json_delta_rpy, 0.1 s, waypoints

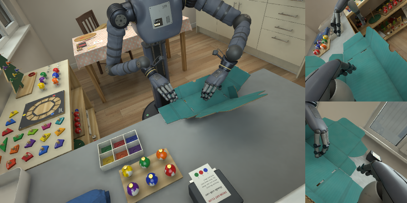R 428 -133 838, 32 16 -94, 93 16 34, 96, tips 15 -15 121, 21 107 124, 4 109 124, -13 110 120, -28 106 101. L 483 85 799, 0 -1 -100, -10 100 -1, 96, tips 15 11 123, 22 -104 125, 4 -104 125, -13 -105 121, -28 -103 103. Base. Camera 1078 -374 1410, -74 17 -65, 36 92 -17

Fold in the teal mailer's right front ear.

{"right": {"position": {"x": -1.1, "y": 2.2, "z": -2.8}, "rotation": {"roll": -0.1, "pitch": -0.9, "yaw": -2.1}, "thumb": {"thumb_x": -0.3, "thumb_y": 0.8, "thumb_z": 0.3}, "index": {"index_x": 0.1, "index_y": 1.9, "index_z": -0.9}, "middle": {"middle_x": 0.2, "middle_y": -0.5, "middle_z": 0.1}, "ring": {"ring_x": 0.1, "ring_y": -0.3, "ring_z": 0.2}, "little": {"little_x": -0.8, "little_y": 2.7, "little_z": -1.8}}, "left": {"position": {"x": 0.0, "y": -0.1, "z": -7.8}, "rotation": {"roll": 0.0, "pitch": -0.1, "yaw": 0.0}, "thumb": {"thumb_x": 0.1, "thumb_y": 0.0, "thumb_z": 0.0}, "index": {"index_x": -0.1, "index_y": 0.0, "index_z": 0.1}, "middle": {"middle_x": 0.1, "middle_y": -0.2, "middle_z": 0.0}, "ring": {"ring_x": 0.1, "ring_y": -0.6, "ring_z": 0.5}, "little": {"little_x": -0.1, "little_y": 0.2, "little_z": -0.4}}, "base": {"forward": -0.1, "left": 0.0, "turn_left": 0.0}}
